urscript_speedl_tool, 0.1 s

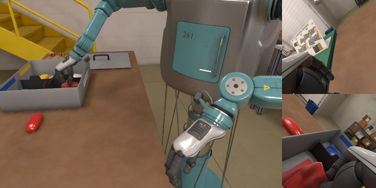R -380 427 895, -8 100 -3, -94 -8 -34, 0, tips 13 34 125, 17 48 125, 4 49 126. L 92 377 312, -11 99 -9, 79 14 60, 30, tips 15 -24 124, 21 -69 125, 4 -69 125. Base. Camera 510, 0 48 88, 100 0 0

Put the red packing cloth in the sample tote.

speedl(in_tool([-0.012, 0.059, 0.053, -0.13, -0.01, 0.08]), a=5) # right
rq_move(255) # right
set_thumb([0.000, 0.000, 0.000]) # right
set_index([0.000, 0.000, 0.000]) # right
set_middle([0.000, 0.000, 0.000]) # right
speedl(in_tool([0.000, 0.000, 0.000, 0.00, 0.00, 0.00]), a=5) # left
rq_move(175) # left
set_thumb([0.000, 0.000, 0.000]) # left
set_index([0.000, 0.000, 0.000]) # left
set_middle([0.000, 0.000, 0.000]) # left
set_base([0.000, 0.000, 0.00])
